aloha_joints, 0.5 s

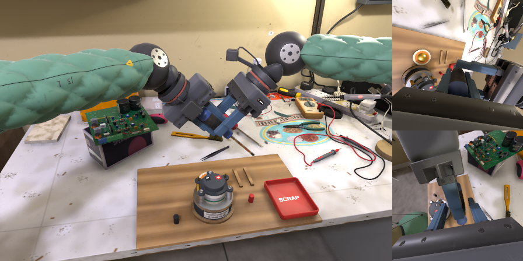R joints 110 64 -104 112 118 -52 -28, 754 -244 937, 24 63 -74, 93 -36 -1, 50. L joints 106 15 -102 86 -38 53 33, 754 -244 933, -26 -66 -71, -26 -66 70, 29. Torso joints 453. Camera 342 65 1261, 71 -43 -56, -52 -86 1
[1.843, 0.261, -1.783, 1.509, -0.668, 0.920, 0.578, 0.26, 1.922, 1.115, -1.815, 1.956, 2.056, -0.906, -0.484, 0.45, 0.453]

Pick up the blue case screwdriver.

[1.846, 0.262, -1.782, 1.511, -0.669, 0.918, 0.578, 0.00, 1.954, 1.157, -1.789, 1.955, 2.092, -0.971, -0.498, 0.45, 0.453]
